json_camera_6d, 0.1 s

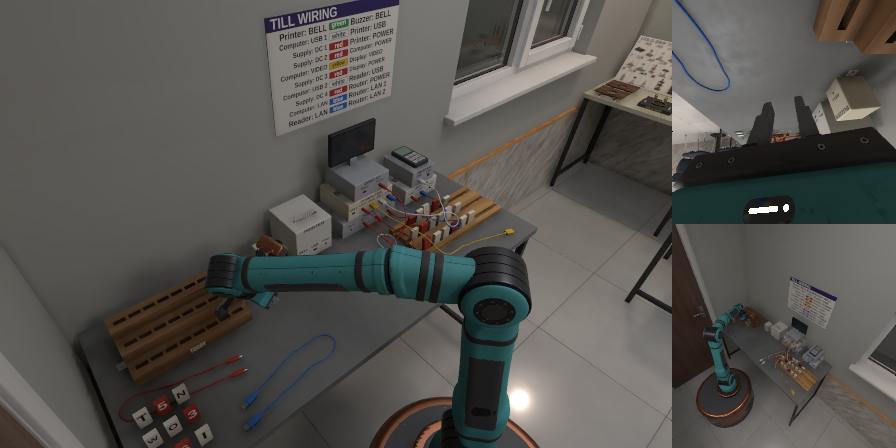R -178 197 1126, 28 38 88, -82 -39 43, 30. Camera 1807, 0 -77 -64
{"arm": {"position": [-0.178, 0.197, 1.126], "rotation": [-0.505, 0.840, -0.199, -0.816, -0.390, 0.426], "gripper": 0.030}}

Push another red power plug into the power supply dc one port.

{"arm": {"position": [-0.238, 0.257, 1.086], "rotation": [-0.628, 0.775, -0.073, -0.666, -0.486, 0.566], "gripper": 0.030}}
